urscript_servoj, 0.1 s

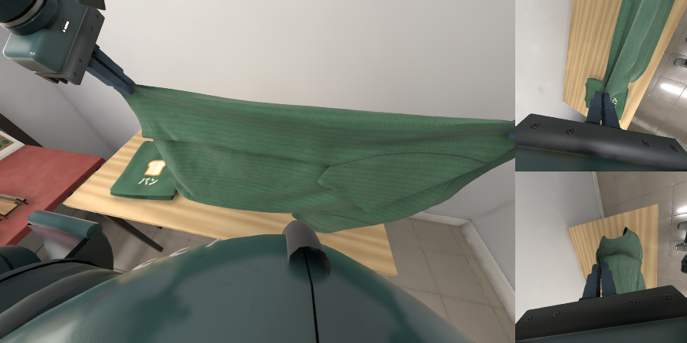R joints 109 76 -66 130 -84 102 -37, 370 -299 484, 51 0 -86, -86 -1 -51, 5. L joints 118 80 -76 128 98 -99 -40, 372 323 484, 50 -1 -87, -87 -2 -50, 4. Torso joints 500. Base. Head 12 50. Camera 105 16 623, 63 13 -77, 21 -98 0
servoj([1.9023, 1.3314, -1.1445, 2.2724, -1.4575, 1.7720, -0.6408]) # right
rq_move(244) # right
servoj([2.0561, 1.4006, -1.3228, 2.2305, 1.7025, -1.7354, -0.7054]) # left
rq_move(246) # left
set_torso([0.500])
set_base([0.000, 0.000, 0.0000])
set_head([0.2099, 0.8722])

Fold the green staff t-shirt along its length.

servoj([1.8587, 1.2945, -1.1734, 2.2208, -1.5142, 1.7473, -0.6665]) # right
rq_move(242) # right
servoj([2.0096, 1.3659, -1.3488, 2.1854, 1.6480, -1.7005, -0.7264]) # left
rq_move(255) # left
set_head([0.2077, 0.8693])
